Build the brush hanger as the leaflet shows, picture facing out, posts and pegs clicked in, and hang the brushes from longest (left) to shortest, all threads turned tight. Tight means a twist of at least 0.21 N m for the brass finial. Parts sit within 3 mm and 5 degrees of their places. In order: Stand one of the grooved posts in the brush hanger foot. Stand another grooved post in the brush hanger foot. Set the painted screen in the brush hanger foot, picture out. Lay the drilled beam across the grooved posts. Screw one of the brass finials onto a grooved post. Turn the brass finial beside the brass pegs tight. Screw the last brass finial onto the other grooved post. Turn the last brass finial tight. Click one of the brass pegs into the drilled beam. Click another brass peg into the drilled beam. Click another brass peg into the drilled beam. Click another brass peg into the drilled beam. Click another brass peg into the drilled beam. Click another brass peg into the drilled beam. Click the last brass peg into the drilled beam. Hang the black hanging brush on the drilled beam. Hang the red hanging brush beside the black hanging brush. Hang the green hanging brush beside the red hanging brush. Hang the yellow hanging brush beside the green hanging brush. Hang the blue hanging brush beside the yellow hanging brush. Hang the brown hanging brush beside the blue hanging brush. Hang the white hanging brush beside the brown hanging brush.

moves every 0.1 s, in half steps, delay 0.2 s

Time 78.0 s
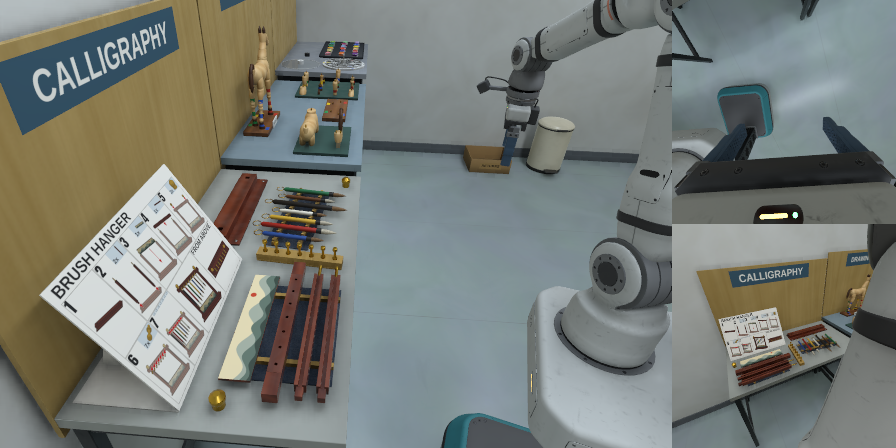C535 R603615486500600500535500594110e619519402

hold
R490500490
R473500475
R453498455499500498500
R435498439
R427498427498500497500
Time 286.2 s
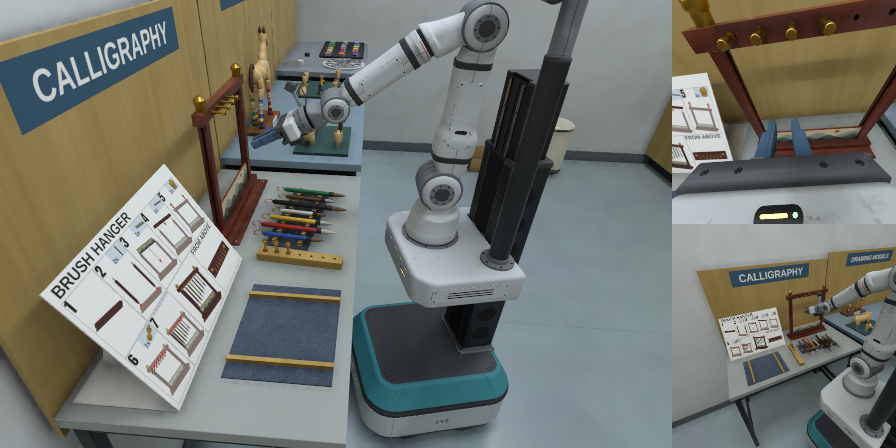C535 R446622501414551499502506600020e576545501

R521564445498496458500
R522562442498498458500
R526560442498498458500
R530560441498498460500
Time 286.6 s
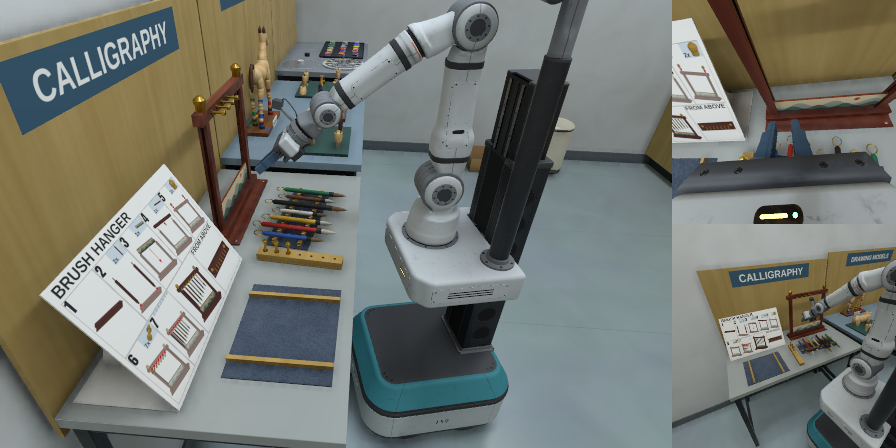C535 R450635491431573496502507600020e569544501

R532556441498498460500
R534554441500500460500
R534550441502500459500
R538548440502500459500
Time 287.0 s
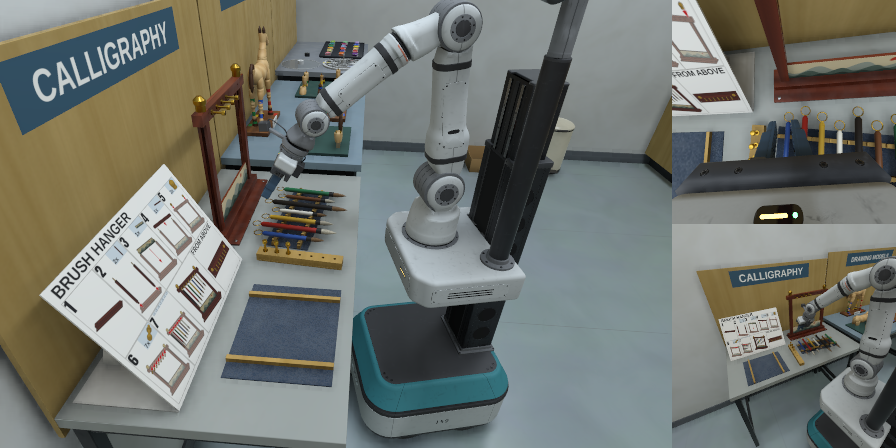C535 R457648477458590495503507600020e558545499

R540546440502502459500
R542544440502502459500
R539538444503502463500
R534530455504500469500
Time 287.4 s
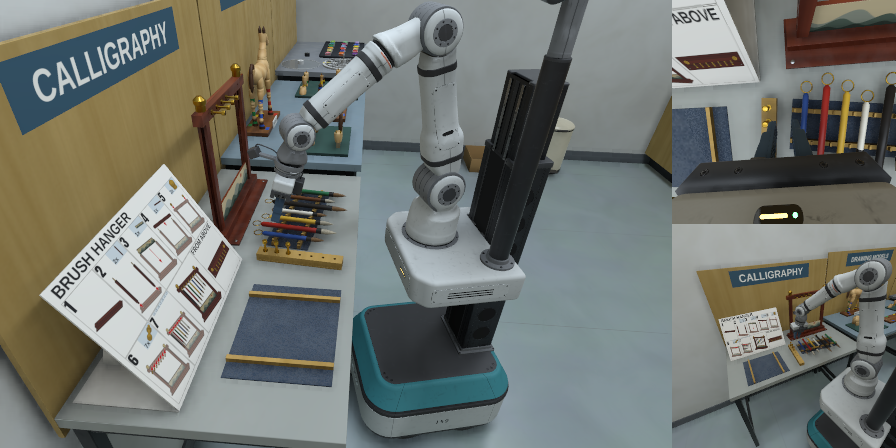C535 R465657465484599498506503600020e547548493

R524520470503500479500
R512510486
hold
hold
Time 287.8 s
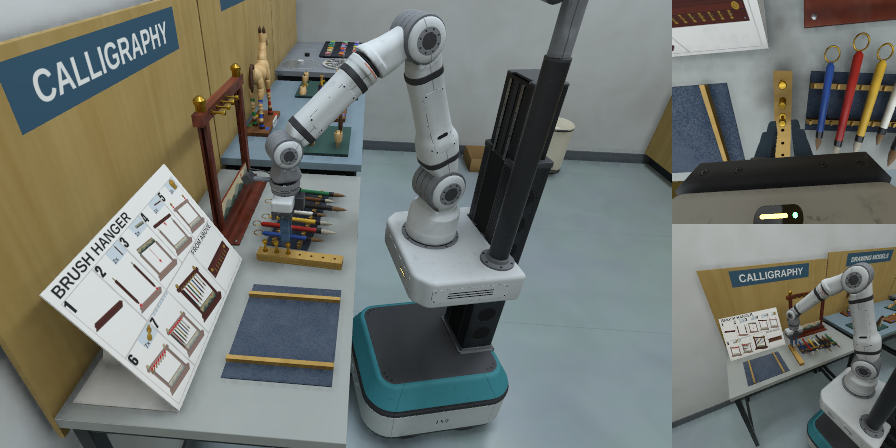C535 R470662459499600500507500600020e540550489

hold
R500512502
R500524502
R500530502
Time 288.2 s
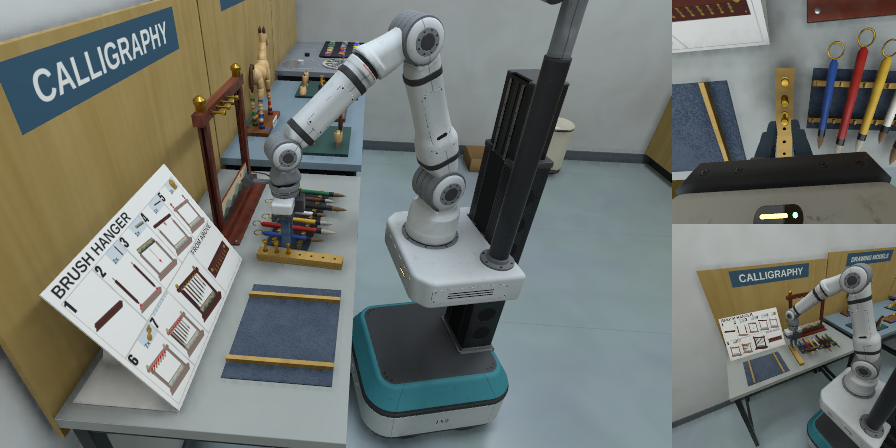C535 R470663459500600500506500600020e540550489

R500526500
hold
R500506500
R500500500
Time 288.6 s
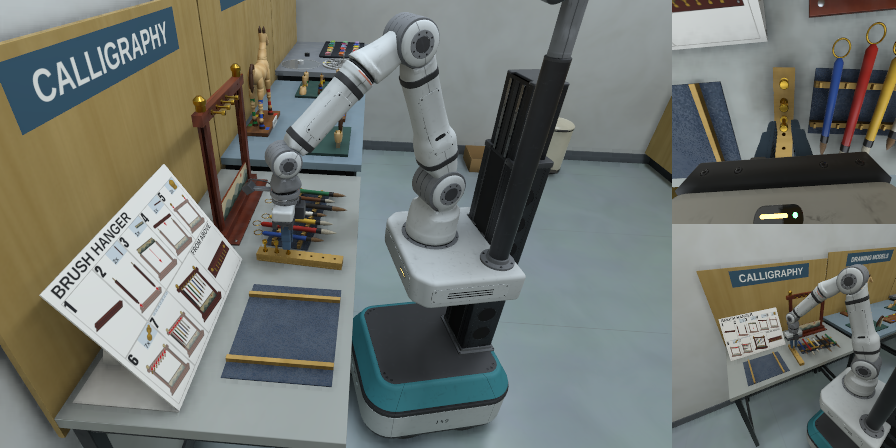C535 R470668459500600500506500600020e537551488

hold
hold
R500500500500500500480
hold
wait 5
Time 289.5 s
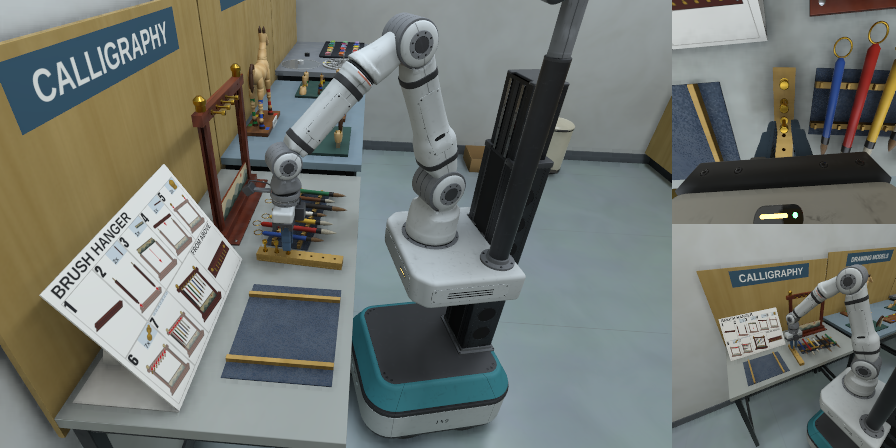C535 R470668459500600500506500600013e537551487

hold
R500494500
R500482500
R501468510500500502500
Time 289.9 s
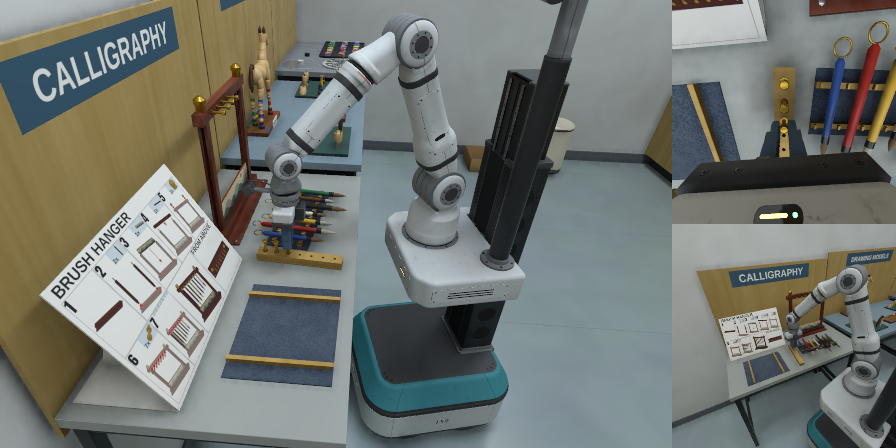C535 R470667459500600500506500600011e537551488

R504456526499500508500
R503448550500500516500
R500446573502500526500
R492446584503500534500
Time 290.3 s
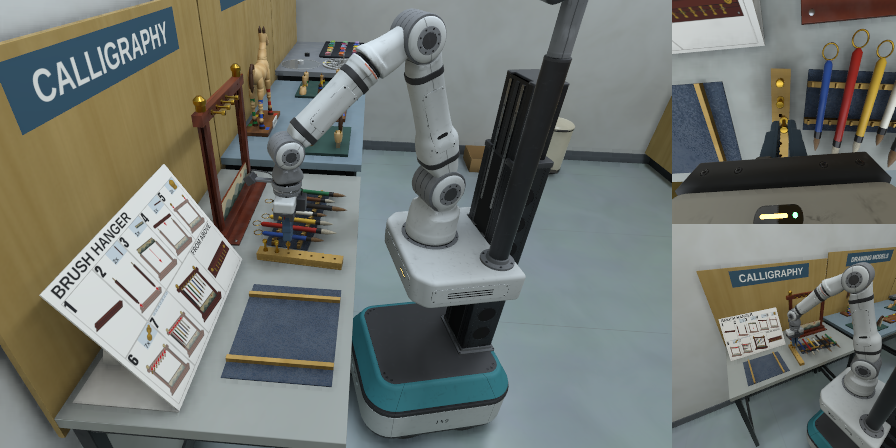C535 R470660464494600500507501600011e545548492

R484448585502500540500
R475448578502500540500
R470448573502500540500
R465448567504502540500
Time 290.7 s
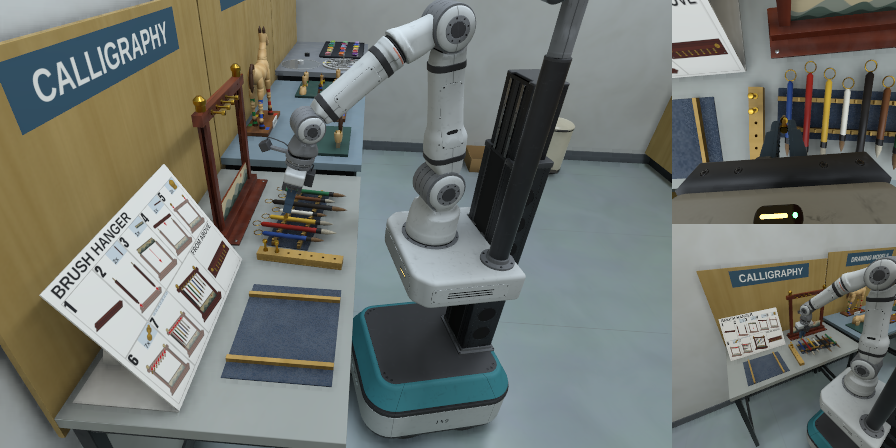C535 R467649480469595500506502600011e562545499

R465446566504502542500
R464446562504502542500
R464444562504502542500
R464444560504502540500
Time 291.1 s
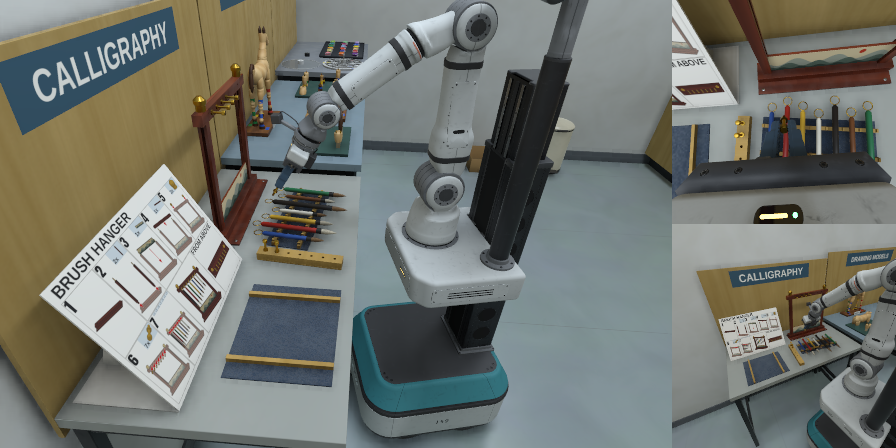C535 R460639493444583502506502600011e574544502

R466444559504502540500
R468440559504502542500
R470440557504502542500
R472436556504502540500
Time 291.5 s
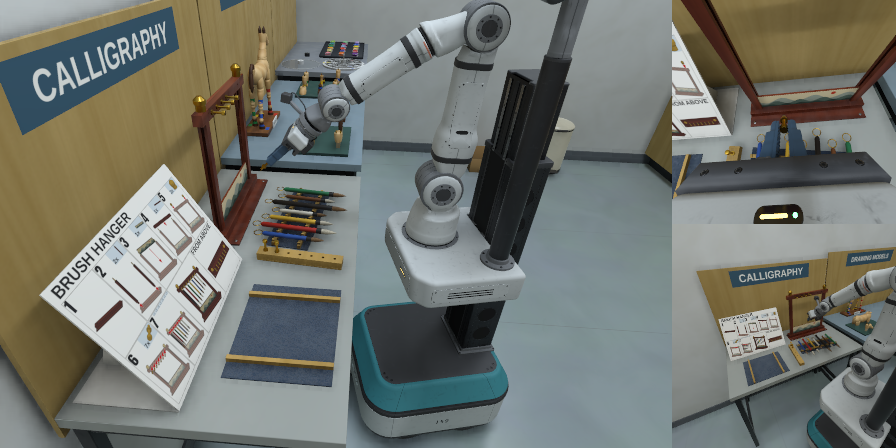C535 R453627505423564504507502600011e580545501

R472436556504502540500
R474434556506502542500
R477434554506502542500
R479432551504502540500
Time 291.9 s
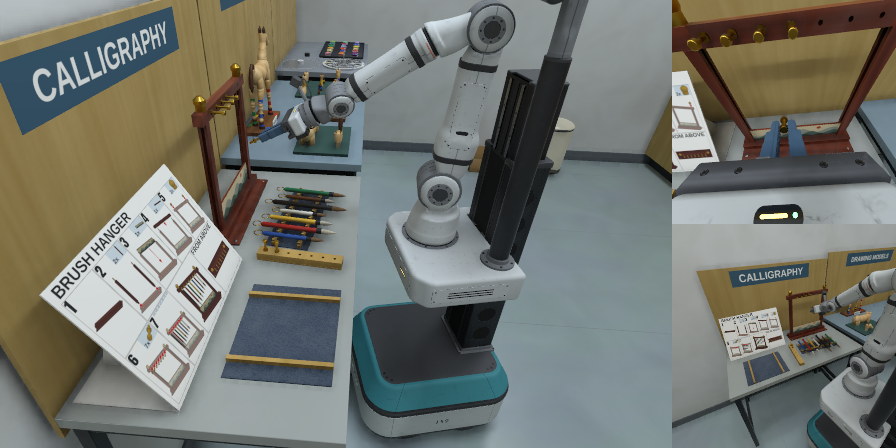C535 R448615516409540506507501600011e581545500

R480428547504502540500
R480430541504500540500
R478434533503500536500
R477450525502500528500
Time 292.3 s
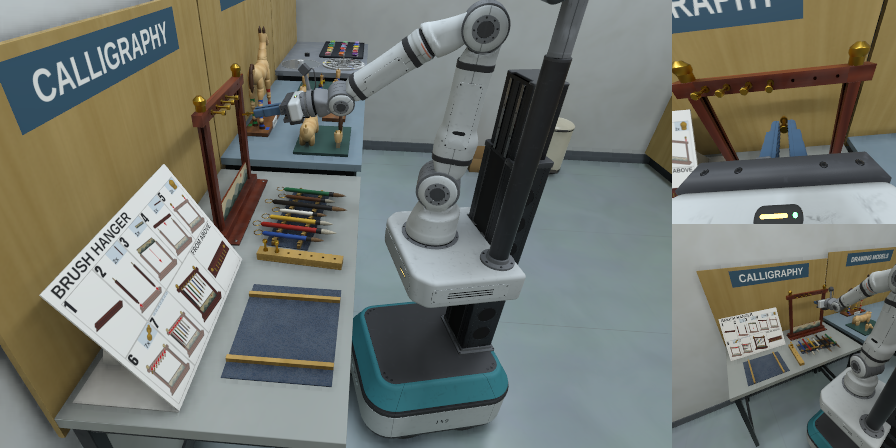C535 R443599526401510507507501600011e578545499

R474470516502500518500
R479486507
R488494502
hold
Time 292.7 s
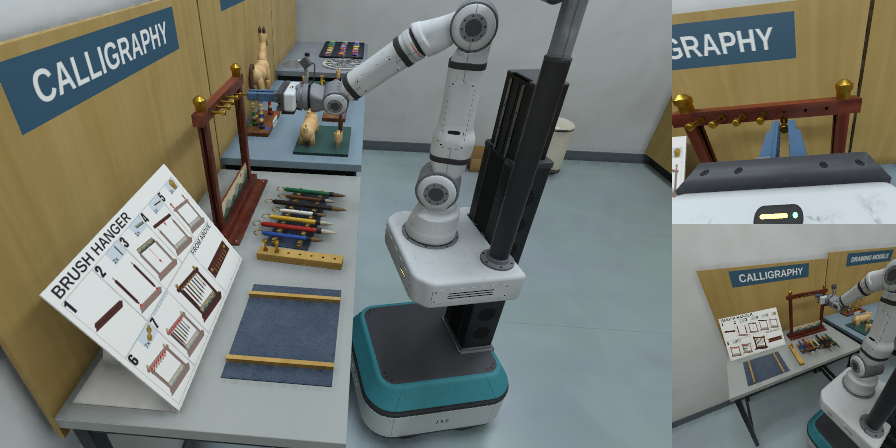C535 R439594529400500507507500600011e572544501

hold
hold
R496500501
R492500501
R486502502
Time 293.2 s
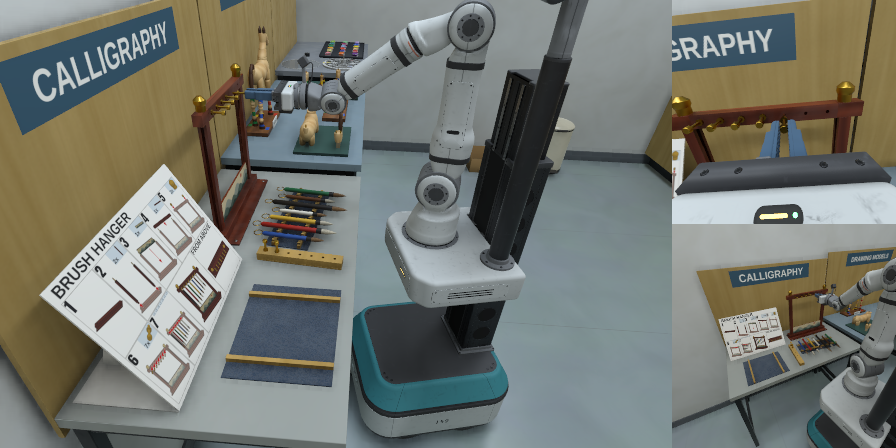C535 R438593529400500507507500600011e572544501

R486500502
hold
R498500500
hold
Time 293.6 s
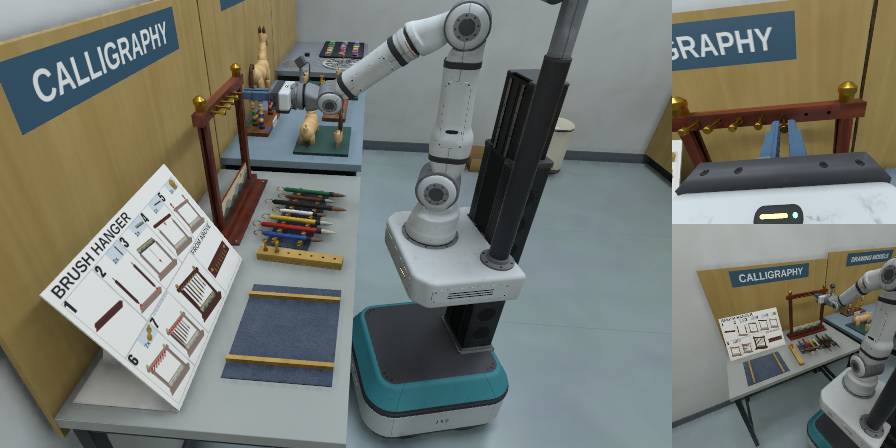C535 R436593529400500507507500600011e570544501

hold
R494500501
R488500500
R480500501
R476500501
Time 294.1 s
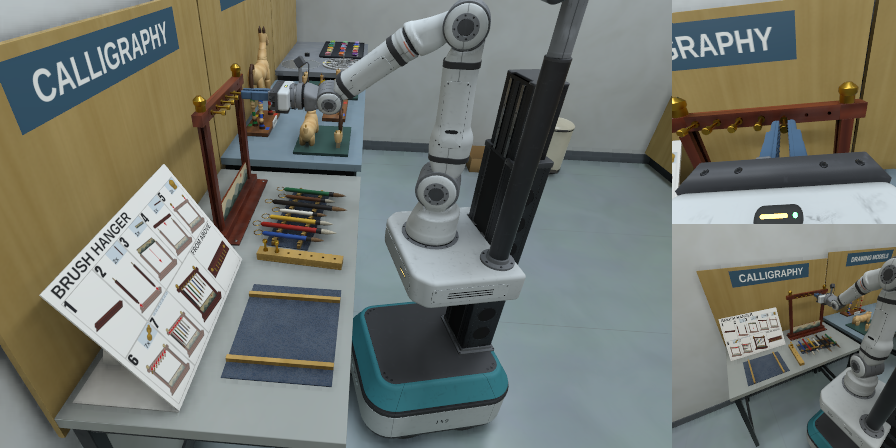C535 R436594529400500507507500600011e569544502

R476500501
R474500502
R482500501
R488500500
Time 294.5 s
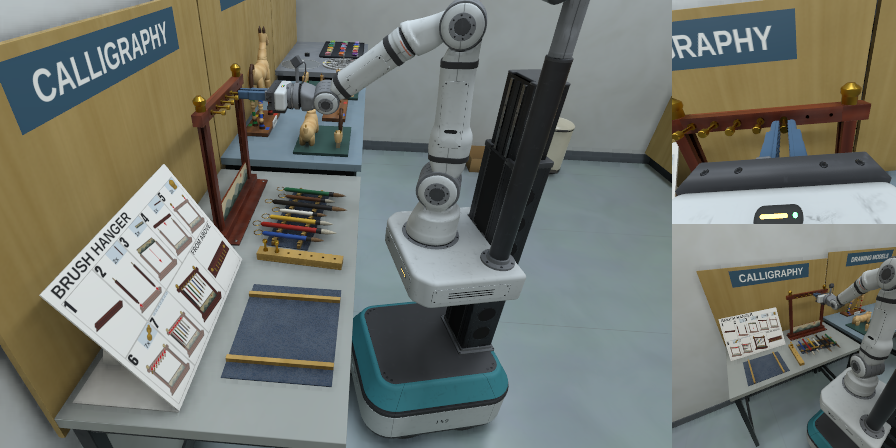C535 R433593529400500507507500600011e567544502

R494500501
R502500500
hold
R502500500
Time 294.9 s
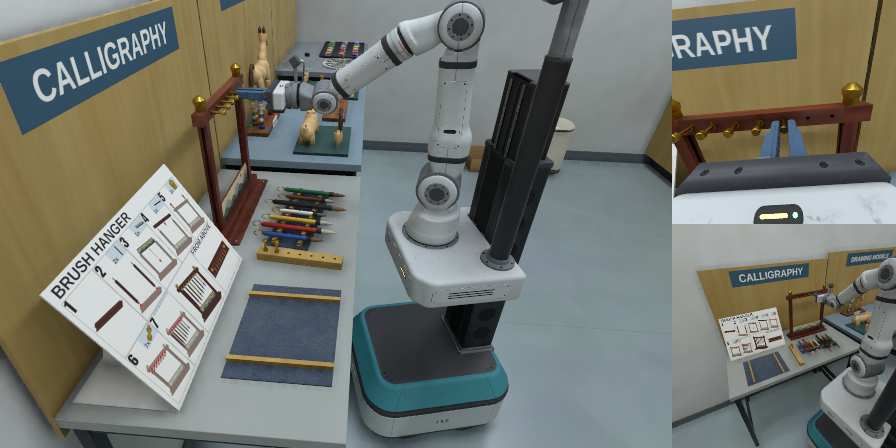C535 R433593529400500507507500600011e567544502

hold
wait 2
R502500500500500500510
R502500500500500500509
hold
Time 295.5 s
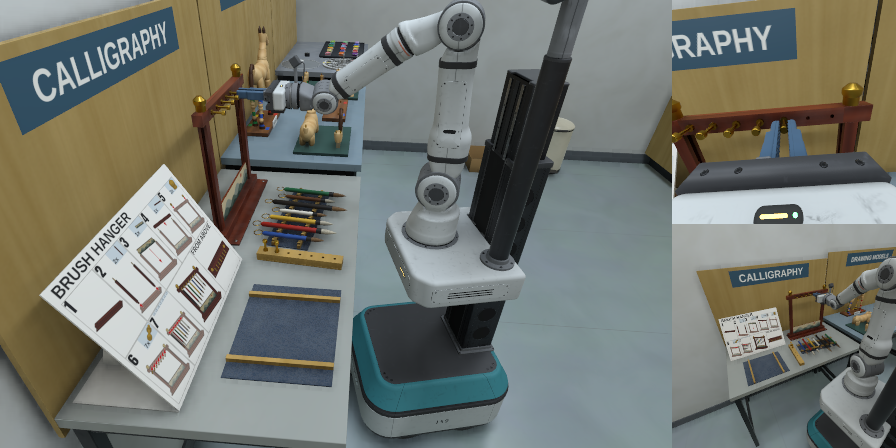C535 R433593529400500507507500600011e567544502

hold
R502500500
R514502498
R528506496500500498500
R537520489499500490500
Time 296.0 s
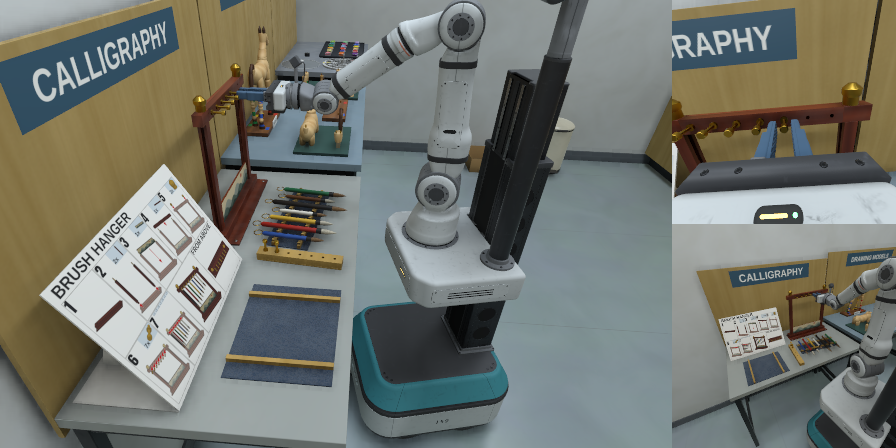C535 R434594529400500507507500600020e568544502

R537538479498498482500
R532558467496498472500
R523572460495498466500
R516578453493498463500
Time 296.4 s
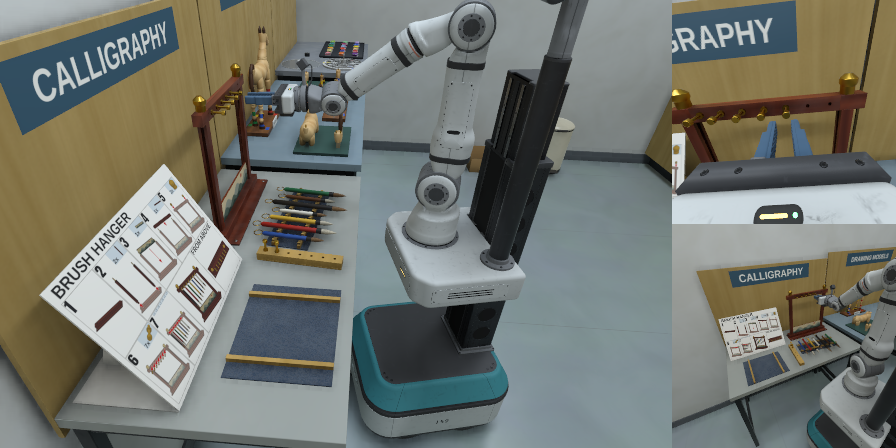C535 R441601525401511506506501600020e575545500

R513578450492498461500
R513574446494498460500
R510572444494496460500
R510570440495496462500
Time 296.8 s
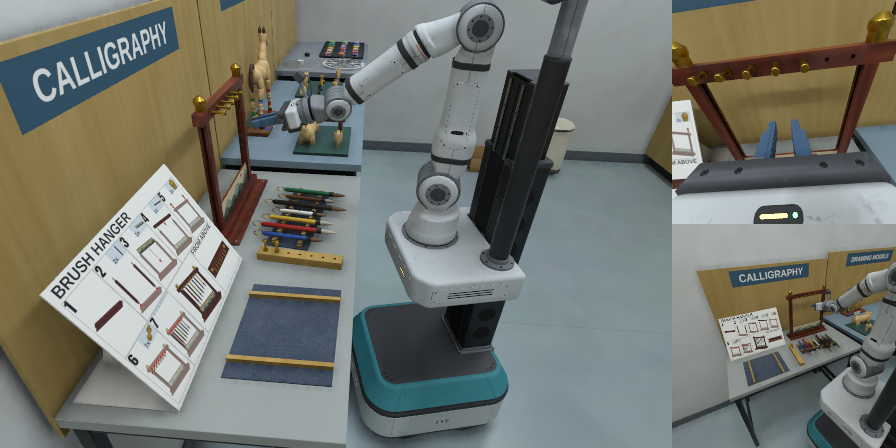C535 R444616515407536504506504600020e576545500

R512570438495496462500
R515568431494496460500
R514566429496496460500
R518564425496496460500
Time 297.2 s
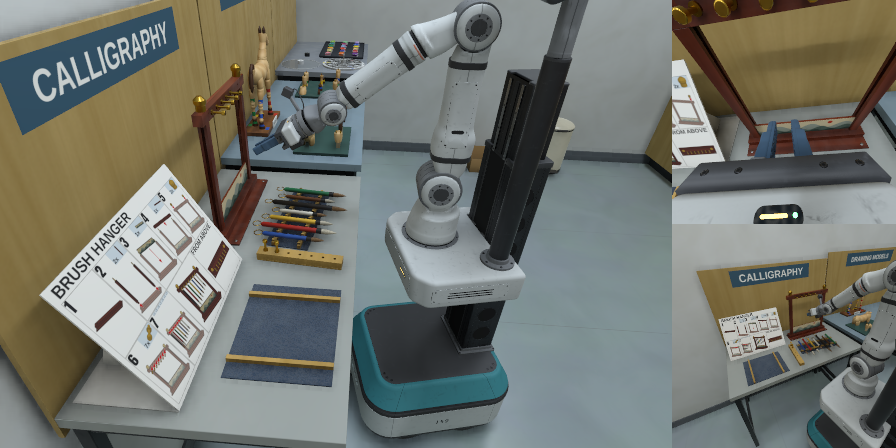C535 R447630503420560501505506600020e572544501

R519564421497496462500
R523564418499498462500
R525562418499498462500
R529560417500498460500
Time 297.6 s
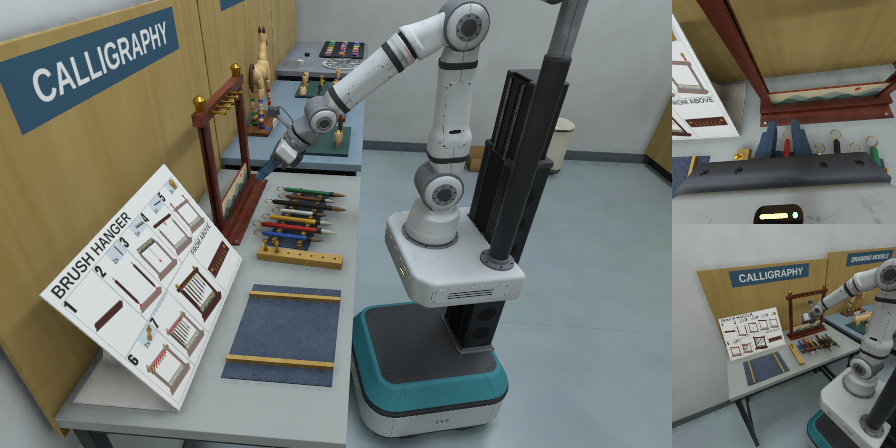C535 R450641490436577498505506600020e563545500

R533558417500500460500
R534558414503500461500
R535554418503500463500
R532544429503500467500
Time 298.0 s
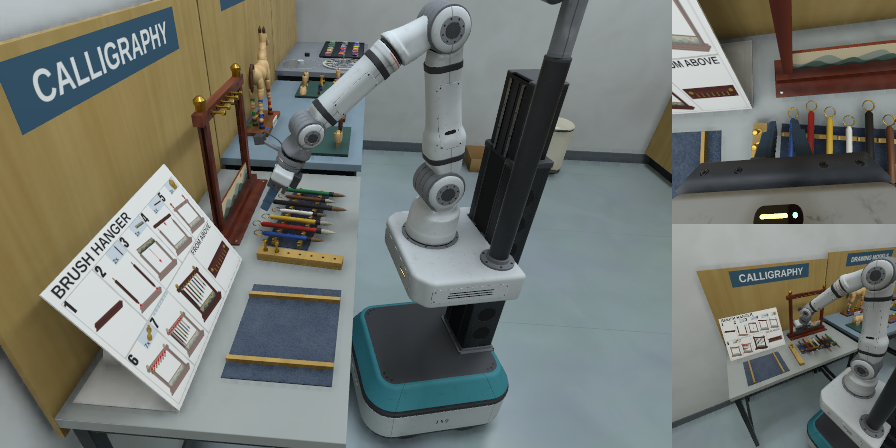C535 R457655471462592499506503600020e551546495

R527532446503500475500
R516518470500500486500
R507506489
hold
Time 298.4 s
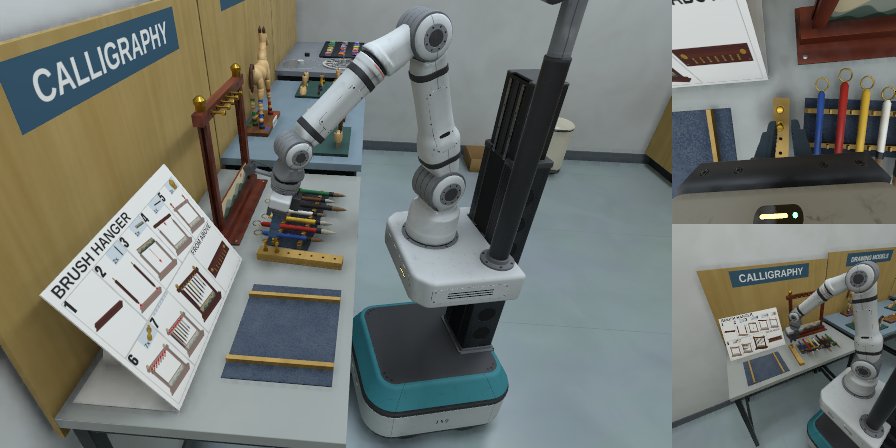C535 R462662460479598502507500600020e543549490

hold
R500512502
R500524502
R500532502
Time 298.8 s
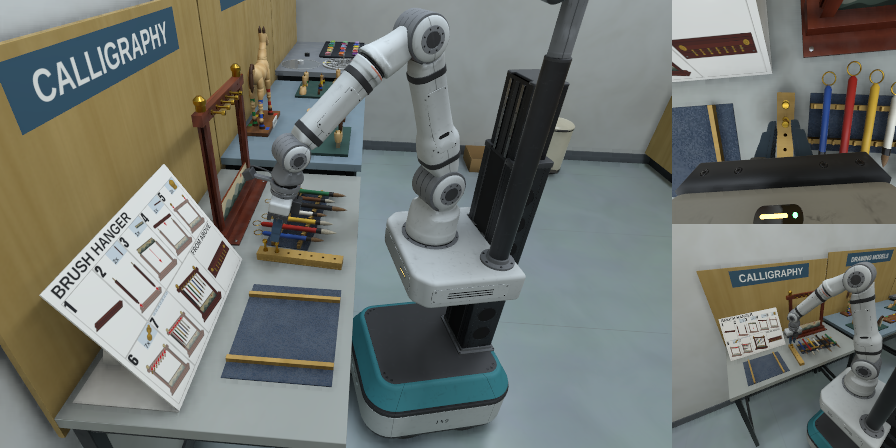C535 R462662460479598501507500600020e543549489

R500526502
R500516502
hold
hold
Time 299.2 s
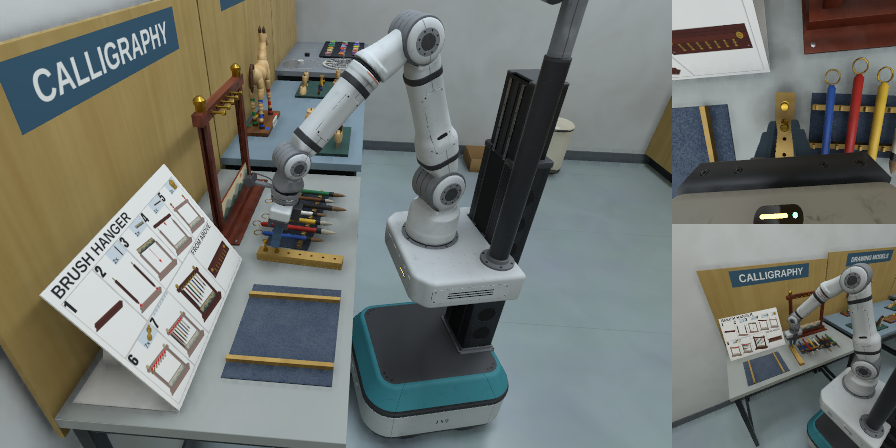C535 R462668460479598501507500600020e540550488

hold
R500498500500500500480
hold
hold
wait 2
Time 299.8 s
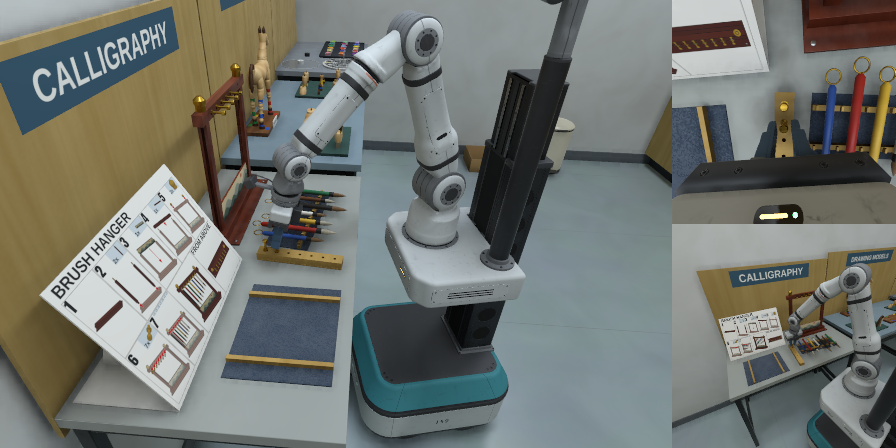C535 R462668460479598501507500600011e540550488

hold
R500494500
R500484500
R501470510500500502500
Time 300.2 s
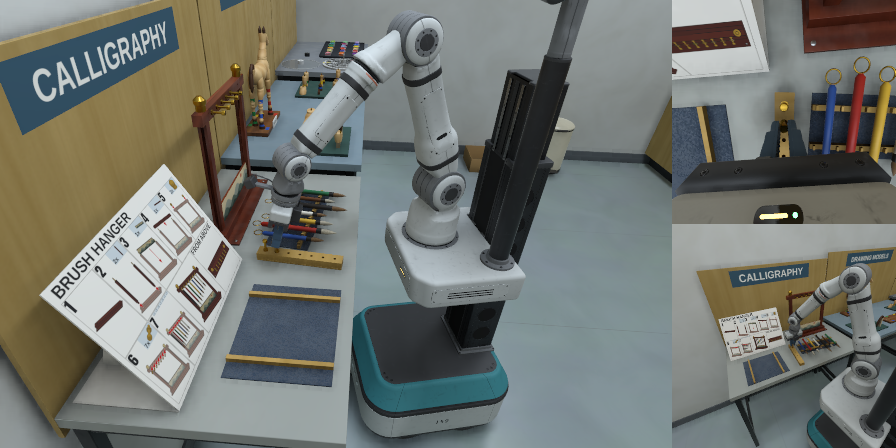C535 R462667460479598501507500600011e540550488

R502458526501500508500
R501450552500500516500
R499448579500498526500
R493448594498498533500
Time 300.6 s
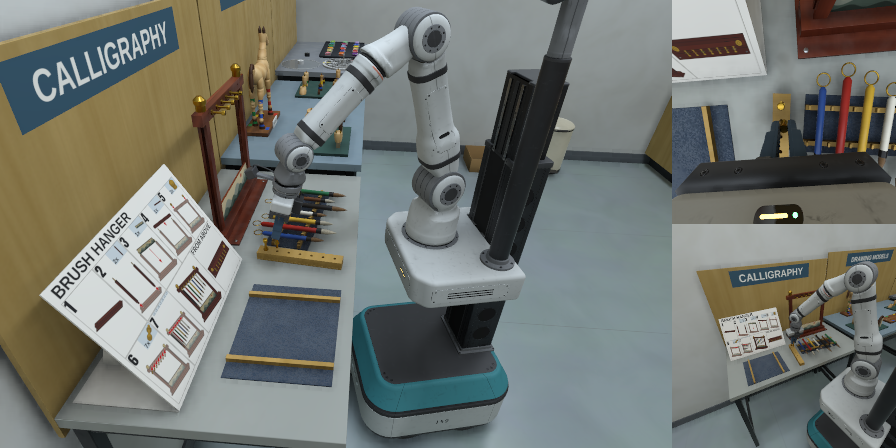C535 R462660465474597501506501600011e547548492

R487446595499500538500
R480446590500500540500
R475446584500500540500
R471446581502500540500
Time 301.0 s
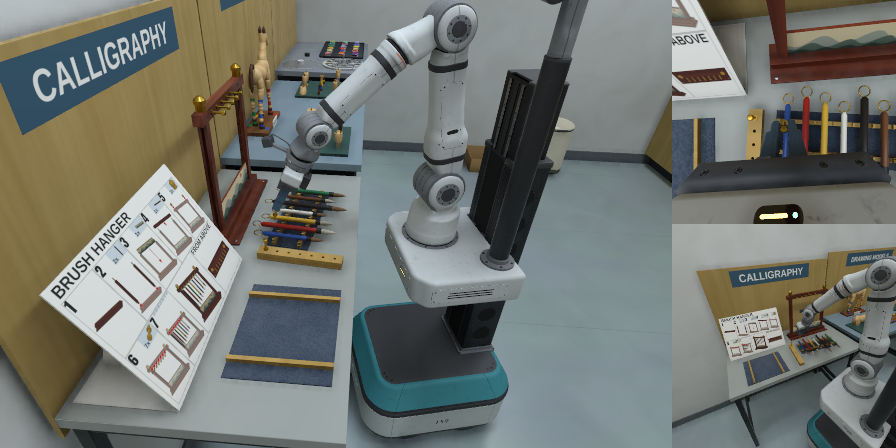C535 R460649484451587499505504600011e563545500

R470446575502502540500
R472444573502502542500
R473442570502502542500
R475442570504502540500
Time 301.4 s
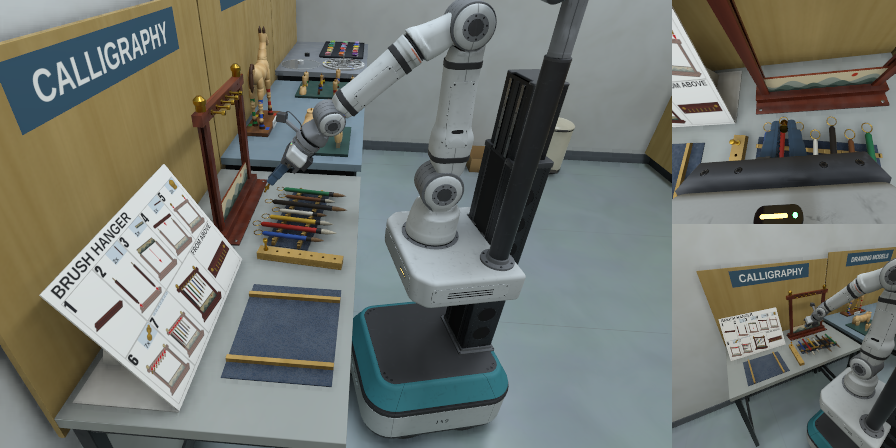C535 R454639499429570500504505600011e572544502

R475438570504504540500
R477438570504504542500
R479438568504504542500
R481438565506504542500
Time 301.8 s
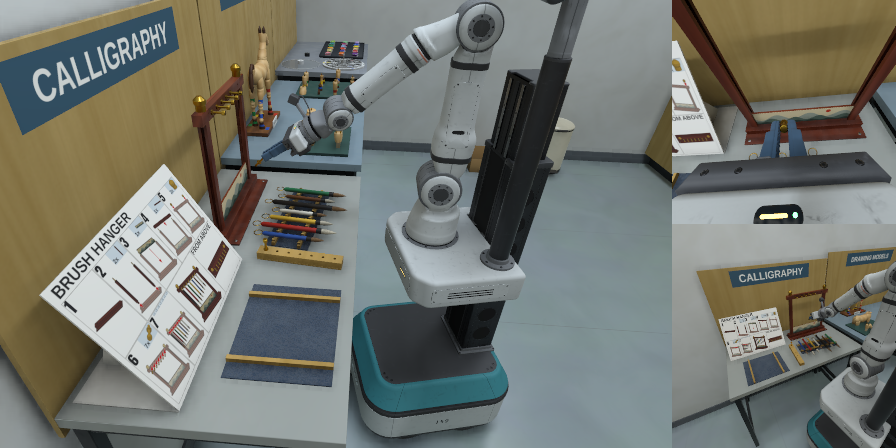C535 R449627512412547502505504600011e576545501

R483436563506506540500
R484434559504506540500
R486432557504504542500
R487432552506502542500
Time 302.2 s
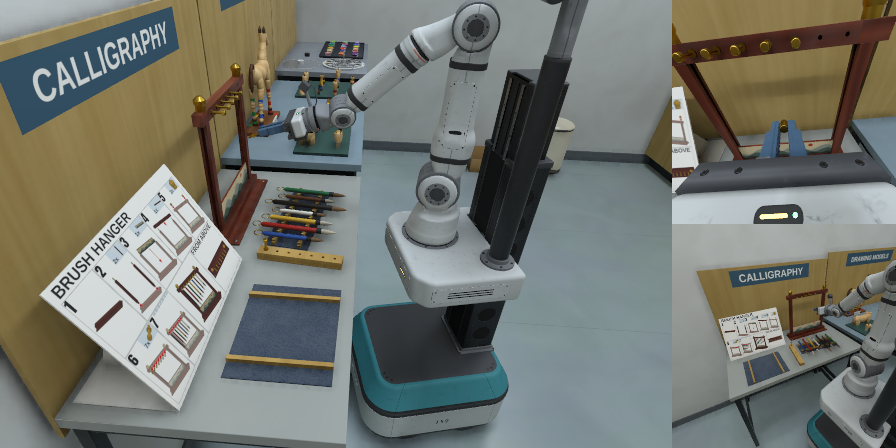C535 R446614525403521506507502600011e574544500

R489430550506502542500
R488432542504500540500
R485436534503500536500
R481450525504500528500
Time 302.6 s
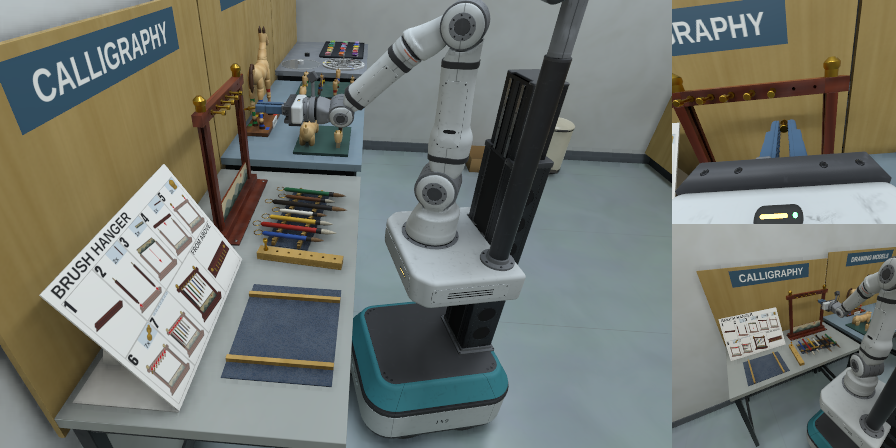C535 R443599536401490507507501600011e567544503

R478468515502500518500
R481484509
hold
R498498498500500502500
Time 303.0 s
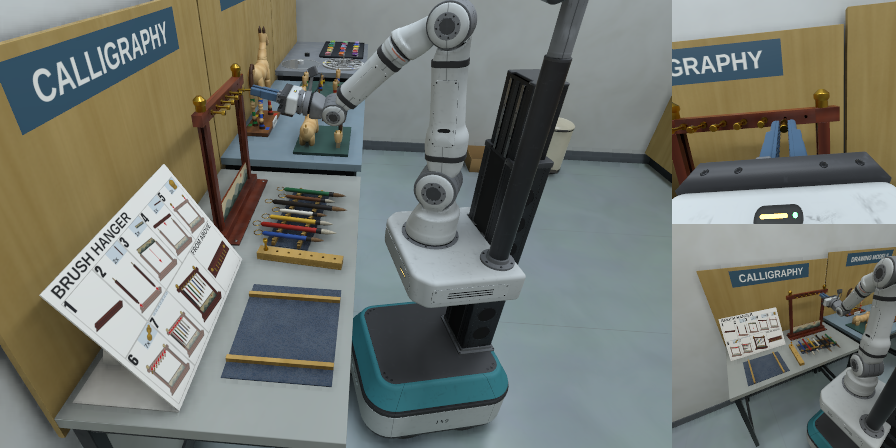C535 R439593538402479507507501600011e561545505

hold
hold
R496500501
R492502503500502500500
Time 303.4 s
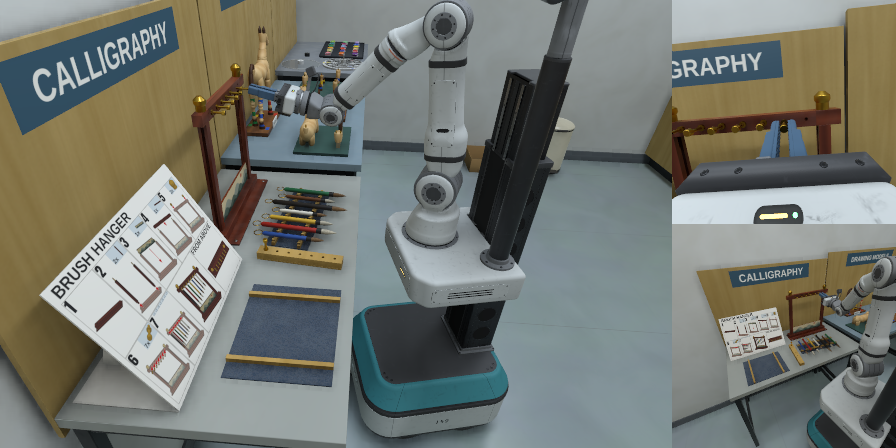C535 R439593538403479507507500600011e561545506

R486502504
R486500502
hold
R496500501
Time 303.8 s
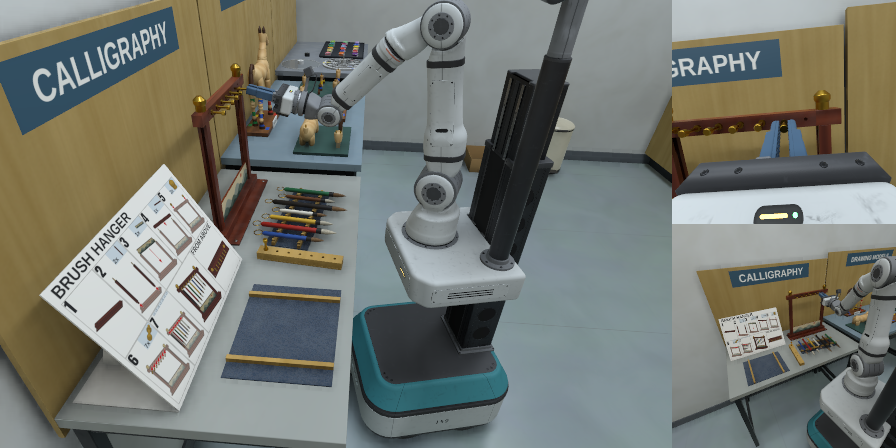C535 R437593539403479507507500600011e559545506

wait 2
R492500501
R486500500
R480500501
R476500501
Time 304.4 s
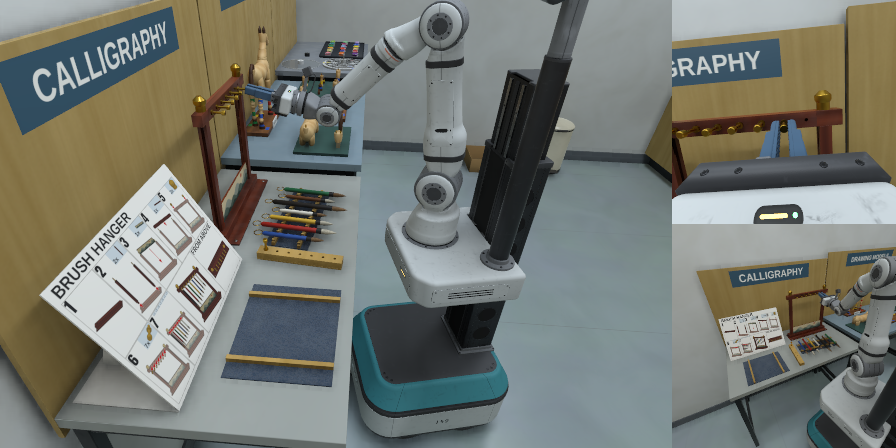C535 R436593539403478507508500600011e558545507

R476498501
R472500502
hold
R486500502
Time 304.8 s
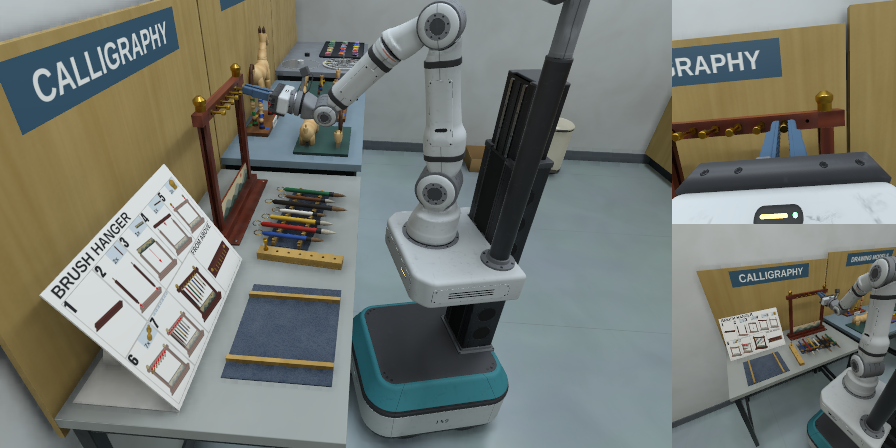C535 R434593539403478507508500600011e556546507

R494500501
R500500500
hold
R500500500
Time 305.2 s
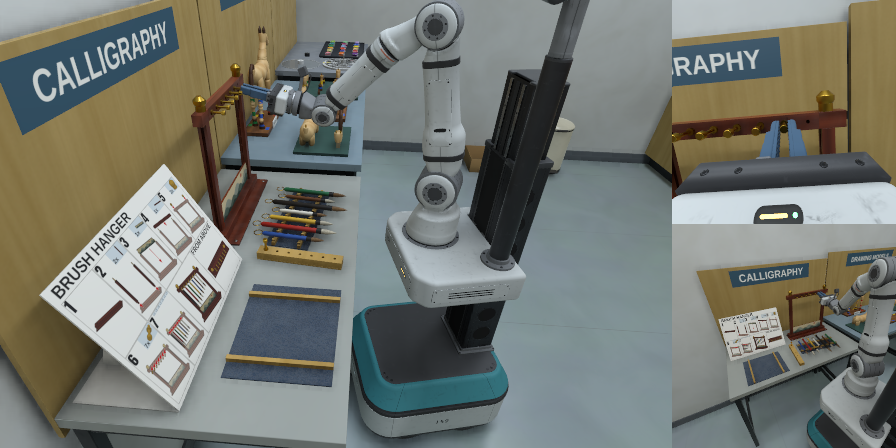C535 R434593539403478507508500600011e556546507

hold
hold
R500500500500500498510
R500500500500500498509
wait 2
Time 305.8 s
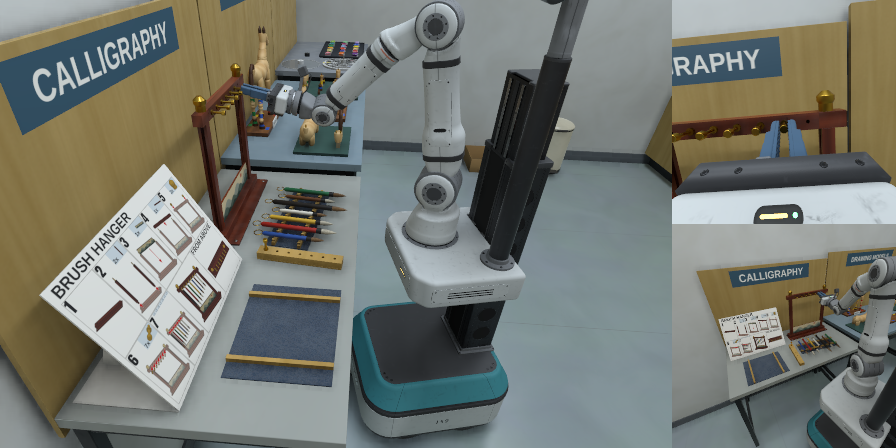C535 R434593539403479508508500600011e557545507

hold
hold
R508502499
R524502497
R537512489499500494500
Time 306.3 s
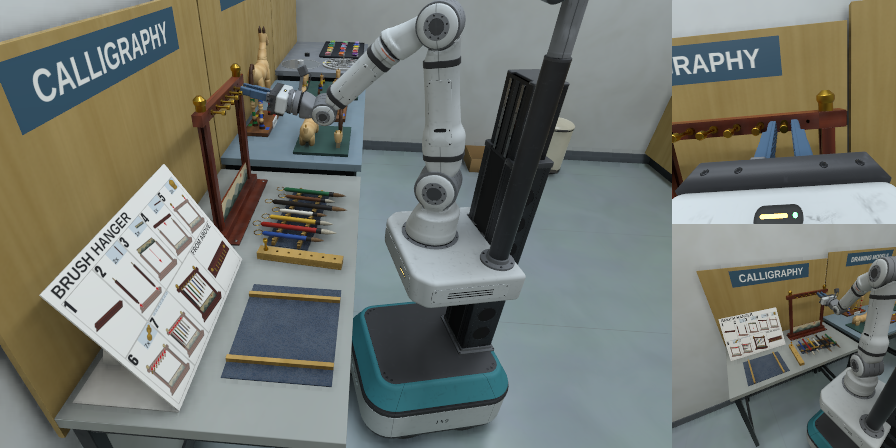C535 R434593539402479508508501600020e557545507

R541526476498498486500
R535544461497498476500
R525560450495496466500
R516568443494496460500
